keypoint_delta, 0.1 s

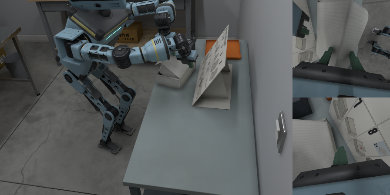R 159 932 1414, 28 91 30, 85 -9 -52, 0. L 41 890 1505, 12 99 -7, -87 14 47, 54. Base. Camera 1832, -6 62 78, 99 10 0

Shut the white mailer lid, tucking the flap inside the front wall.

R508531523498502499498502499 L500501500504499498497500502 B500500500
